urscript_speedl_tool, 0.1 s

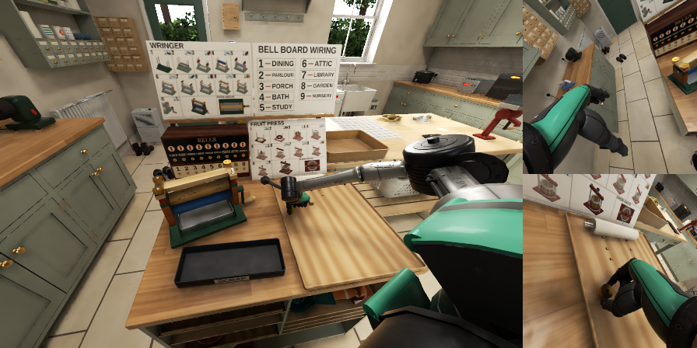R 136 547 499, -1 100 1, 57 0 82, 13, tips 14 27 124, 15 64 125, 6 45 63, -10 43 56, -22 42 51. L -494 68 101, 0 100 0, 49 0 -87, 96, tips 15 12 123, 21 -106 124, 4 -106 125, -13 -107 122, -28 -104 102. Base. Head -29 35. Camera 573, 1 59 81, 100 -1 0

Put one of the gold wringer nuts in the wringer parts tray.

speedl(in_tool([0.001, 0.000, 0.020, 0.00, 0.00, 0.00]), a=5) # right
rq_move(255) # right
set_thumb([0.000, 0.000, 0.000]) # right
set_index([0.000, 0.000, 0.000]) # right
set_middle([0.000, 0.000, 0.000]) # right
set_ring([0.000, 0.000, 0.000]) # right
set_little([0.000, 0.000, 0.000]) # right
speedl(in_tool([0.000, 0.000, 0.000, 0.00, 0.00, 0.00]), a=5) # left
rq_move(0) # left
set_thumb([0.000, 0.000, 0.000]) # left
set_index([0.000, 0.000, 0.000]) # left
set_middle([0.000, 0.000, 0.000]) # left
set_ring([0.000, 0.000, 0.000]) # left
set_little([0.000, 0.000, 0.000]) # left
set_base([0.000, 0.000, 0.00])
set_head([0.00, 0.00])
